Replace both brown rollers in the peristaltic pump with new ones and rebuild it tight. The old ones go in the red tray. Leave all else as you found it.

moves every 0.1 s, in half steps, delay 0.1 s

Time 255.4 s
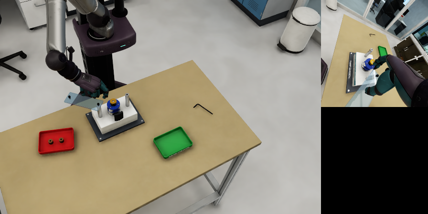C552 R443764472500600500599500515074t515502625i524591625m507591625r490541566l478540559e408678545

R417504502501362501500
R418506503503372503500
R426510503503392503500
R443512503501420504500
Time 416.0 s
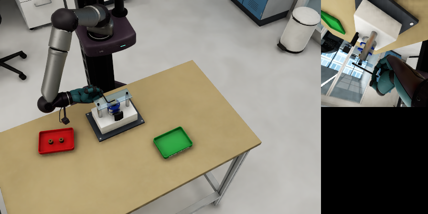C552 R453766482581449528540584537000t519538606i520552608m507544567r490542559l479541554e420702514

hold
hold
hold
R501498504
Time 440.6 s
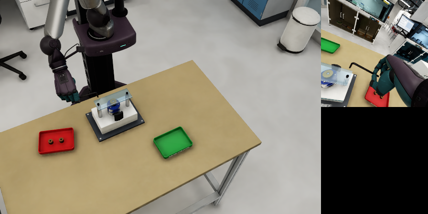C552 R433754456522597492529486405000t519538605i519552607m507545562r490543556l478541551e422666562

R514496494500490500500
R528494486499478501500
R548494474500450503500
R559496466499426504500
R564498462497408506500
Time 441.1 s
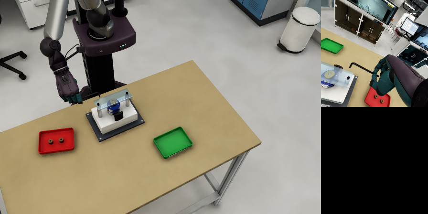C552 R438753453522597496544486411000t519538605i519552607m507545562r490543556l478541551e418669555

R562500463497400506500
R561498464496396504500
R559498469496394504500
R559500469494396503500
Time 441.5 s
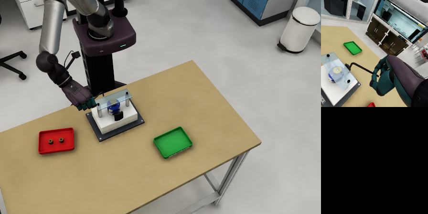C552 R448753447518598506585487448000t519538605i519552607m507545562r490543556l478541551e412681537

R558504470494398503500
R547516476494410503500
R534530486496424501500
R518542493497444500500
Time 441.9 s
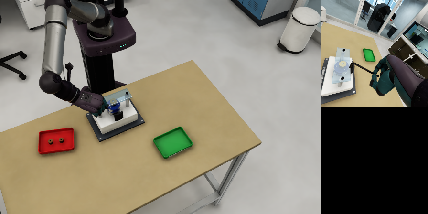C552 R457755442512599511599488501000t519538605i519552607m507545562r490543556l478541551e416697518

R510544499497460500500
R504534501t501511495i503489492
hold
hold
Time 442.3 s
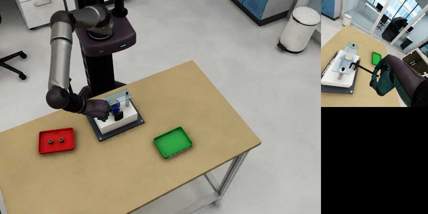C552 R458761441509599511597488523000t518538606i519552607m507545562r490543556l478541551e419704513

hold
hold
R496502510501500501500
R493504518
R490508524
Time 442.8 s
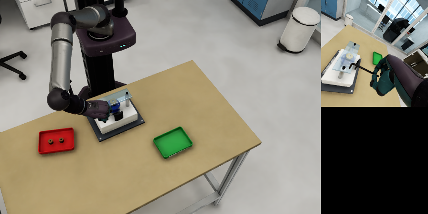C552 R458762442509599512597489523000t518538606i519552607m507545562r490543556l478541551e418704513

R492510525501500501500
R497512520
R501512513499500501500
R504508507490500499500
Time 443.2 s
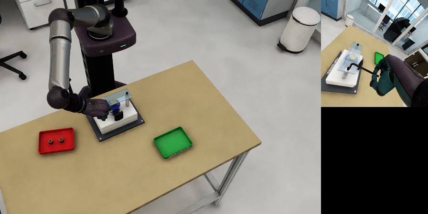C552 R457764445508599513597489523000t518538606i519552607m507545562r490543556l478541551e417702515

R503502506482500496500
R501498504475500492500
R499498504473500490500
hold
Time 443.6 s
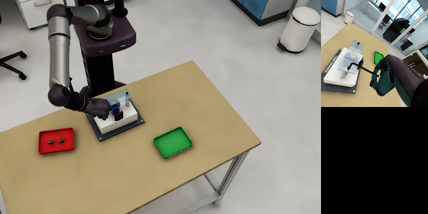C552 R458765445511599503596489524000t518538606i519552607m507545562r490543556l478541551e414697519

R500498503489500497500
hold
hold
hold
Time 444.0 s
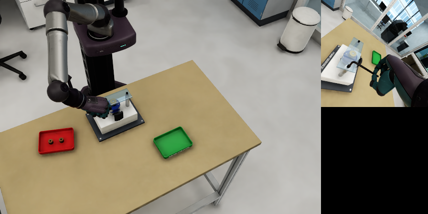C552 R458765445513599496596489525000t518538606i519552607m507545562r490543556l478541551e412696521

R497500500499506499500
R493500499499510499500
R489498500500516500500
R486498503500518500500
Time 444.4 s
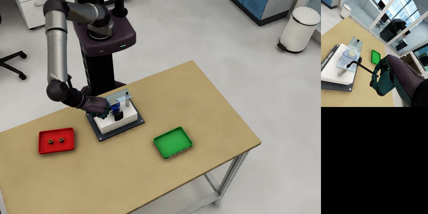C552 R457765445513599495597488521000t518538606i519552607m507545562r490543556l478541551e412695522

R486498500500518500500
R486498497500518500500
R487498499500518500500
R487498501500520500500
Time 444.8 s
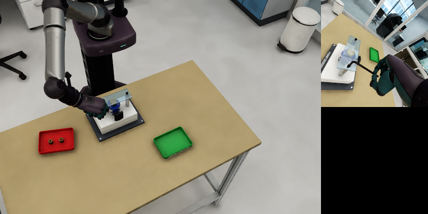C552 R454765444512599494599488509000t518538606i519552607m507545562r490543556l478541551e410693525

R487498501500520500500
R489498500499518499500
R487500501500518500500
R487498504500518500500
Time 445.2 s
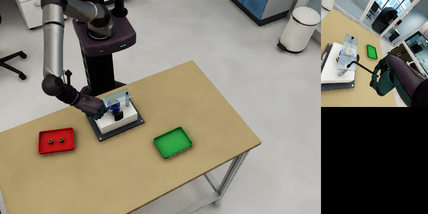C552 R453765444512599493599488500000t518538606i519552607m507545562r490543556l478541551e409691527

R486498503499518501500
R487498501499518501500
R489498503500518500500
R487498504500520500500
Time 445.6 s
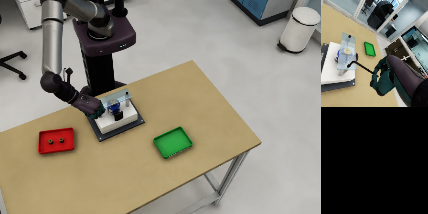C552 R450765444511599492599488490000t518538606i519552607m507545562r490543556l478541551e409688530

R487498504500520500500
R487500501500520500500
R489498503499518499500
R487498504499518499500
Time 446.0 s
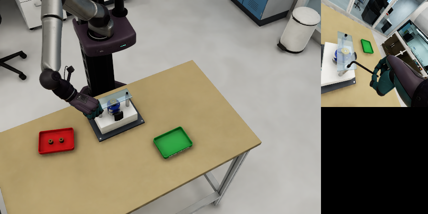C552 R448765444510599491597488479000t518538606i519552607m507545562r490543556l478541551e409686533

R486498506500518500500
R486498503499518501500
R487498504499518501500
R490498507500518500500
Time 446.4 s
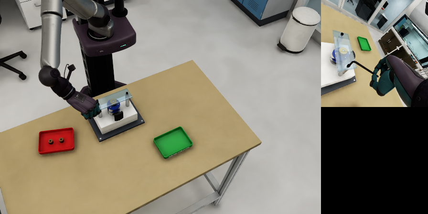C552 R446765444509599489595488470000t518538606i519552607m507545562r490543556l478541551e409683536

R487500507500520500500
R487498504500520500500
R487498507500520500500
R489498509500518500500
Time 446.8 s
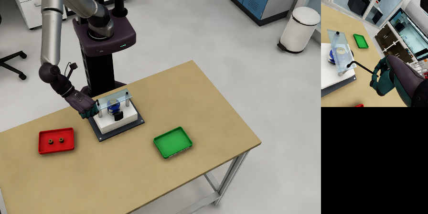C552 R444765445508599489591488459000t518538606i519552607m507545562r490543556l478541551e409681539

R489498509500518500500
R489498506500518500500
R487500507499518501500
R489498509499518501500
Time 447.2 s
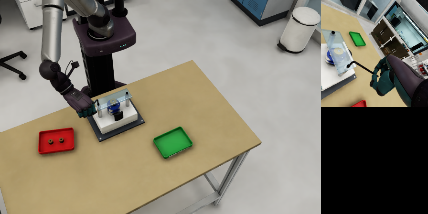C552 R442765446507599488586488450000t518538606i519552607m507545562r490543556l478541551e410679542

R487498510499518501500
R487498507500518500500
R489498509500518500500
R490498510500520500500
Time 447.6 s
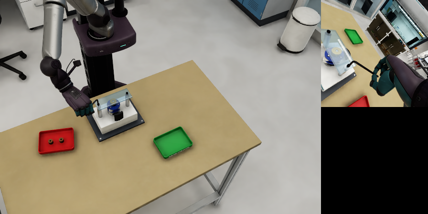C552 R440765447505599487580488442000t518538606i519552607m507545562r490543556l478541551e411677545

R492498511500520500500
R490498510500518500500
R490498510500518500500
R492500511500518500500
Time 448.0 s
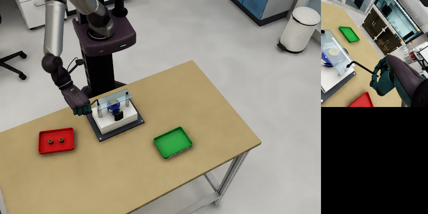C552 R439765448504599487574489434000t518538606i519552607m507545562r490543556l478541551e413674548

R489498511500520500500
R489500511500518500500
R490498510499518501500
R492498511499518501500
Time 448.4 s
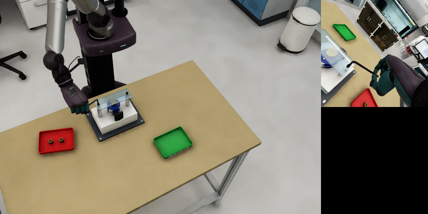C552 R437765449502599487566489425000t518538606i519552607m507545562r490543556l478541551e415672551

R493498513499518501500
R493500513500518500500
R493500510500516500500
hold
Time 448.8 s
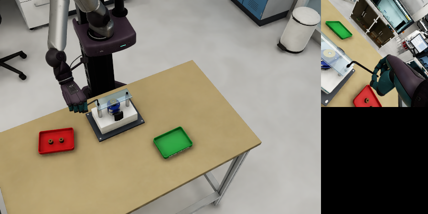C552 R436765451501599487559489420000t518538606i519552607m507545562r490543556l478541551e417671553

R500500500499498499500
R504500496499488499500
R508500491500480500500
R510500490500478500500
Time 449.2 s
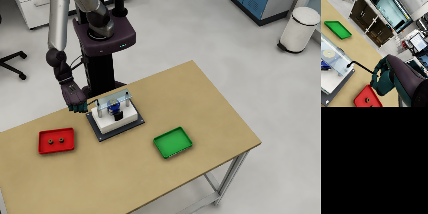C552 R436765450502599486562488422000t518538606i519552607m507545562r490543556l478541551e416671552

hold
R503498500500496500500
R494498509500510500500
R489498514500520500500
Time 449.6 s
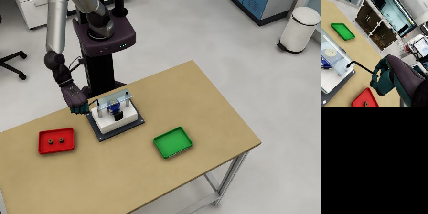C552 R437765449502599487565488425000t518538606i519552607m507545562r490543556l478541551e415672551

R486498520500532500500
R482498524499542501500
R482498530500548500500
R483498531500550500500
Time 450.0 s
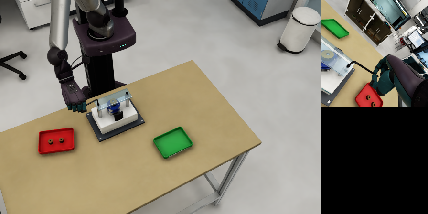C552 R434765453499599487549489413000t518538606i519552607m507545562r490543556l478541551e420669556

R485498533500550500500
R486498531499548501500
R487498533499548501500
R490498533499544501500
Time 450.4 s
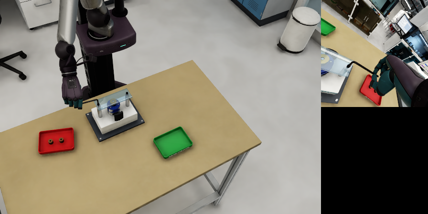C552 R432765458496599487523489403000t518538606i519552607m507545562r490543556l478541551e429665561

R493498530500540500500
R494498525500534500500
R496498518500524500500
hold
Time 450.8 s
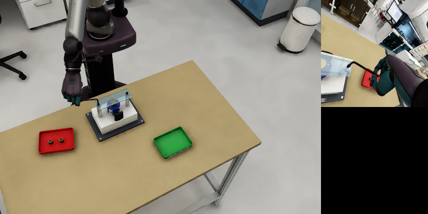C552 R431765462493599488504488401000t518538606i519552607m507545562r490543556l478541551e439663565

Rt501512493i502489493
hold
hold
R499498501
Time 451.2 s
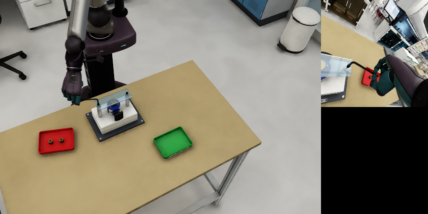C552 R431765462493599488501488401000t518538606i520552607m507545562r490543556l478541551e440663565

hold
R499498499500496500500
R500500494500488500500
R500500489500482500500
R500500486500478500500
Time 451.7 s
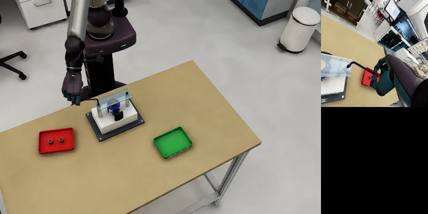C552 R431765461493599488506489401000t518538606i520552607m507545562r490543556l478541551e437664564

R501498487500480500500
R501496493499486499500
hold
hold
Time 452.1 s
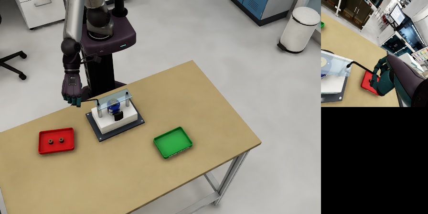C552 R431765459494599488515488402000t518538606i520552607m507545562r490543556l478541551e433664563

R499498501
hold
hold
R497498503500502497500
R497500503501502493500
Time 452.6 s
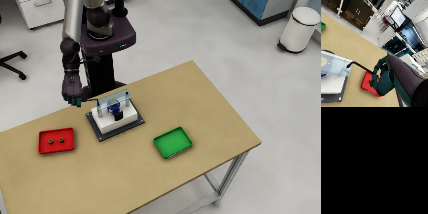C552 R431765459495599487515488402000t518538606i520552607m507545562r490543556l478541551e432664563

R499500501504498487500
R501500496506490483500
R503498492506484480500
R500498489503482480500t503511494
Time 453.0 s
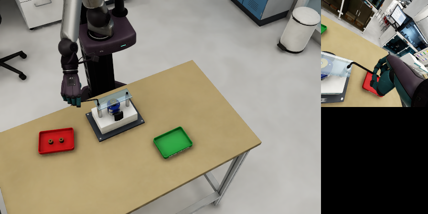C552 R431765459502599490516489402000t518538606i520552607m507545562r490543556l478541551e428665562

R501498490504484482500
R503498494503488483500
R501498499504496484500
R497498506503506486500
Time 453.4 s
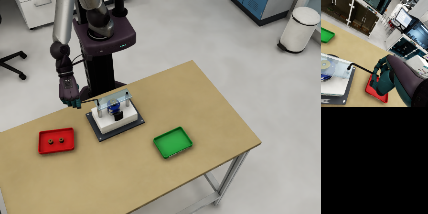C552 R432765457512599492523490403000t519538606i520552607m507545562r490543556l478541551e422667559

R497496508503510489500
R497494508503510489500
hold
hold
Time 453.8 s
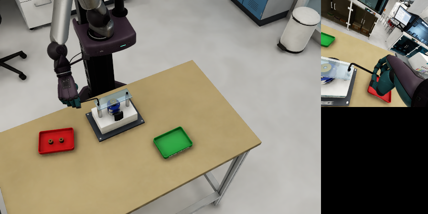C552 R432765458519598493518490402000t519538606i520552607m507545562r490543556l478541551e422667560

R500498503
hold
hold
R500496503
R500492503
